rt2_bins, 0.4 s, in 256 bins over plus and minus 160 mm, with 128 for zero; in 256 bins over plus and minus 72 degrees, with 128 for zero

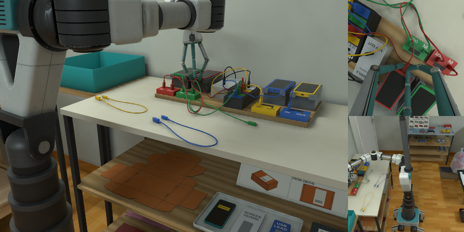R 724 -90 84, 0 -14 -99, -1 99 -14, 10, tips 0 -13 200, 5 9 198, -4 9 196. Base. Camera -380 -700 403, 78 51 -36, 55 -84 0

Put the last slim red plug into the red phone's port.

0 123 128 134 128 128 128 233 128 124 128 131 130 128 125 129 128 128 128 128
